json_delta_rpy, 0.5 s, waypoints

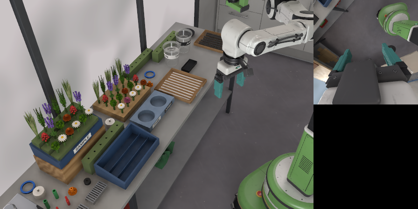R 80 541 1367, 0 0 -100, 0 -100 0, 94. Base. Camera -557 1235 2192, 61 -37 -70, -56 -83 -5

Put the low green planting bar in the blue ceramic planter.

{"arm": {"position": {"x": -0.4, "y": -1.0, "z": -0.1}}, "base": {"forward": 113.8, "left": -50.7, "turn_left": 8.1}}
